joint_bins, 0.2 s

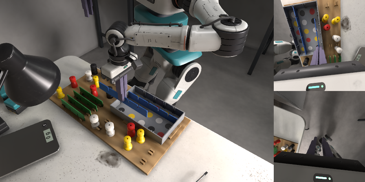R joints 89 69 -70 132 -77 104 -58, 318 -269 210, 0 0 -100, -84 -54 0, 24. L joints 97 66 -100 113 91 -85 -22, 413 313 117, 1 0 -100, 94 35 1, 2. Torso joints 304. Base. Camera 637 827 669, -36 -64 -68, -87 49 -1

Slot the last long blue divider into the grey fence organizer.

128 128 128 128 128 128 128 47 128 161 129 148 124 125 116 0 128 128 128 128
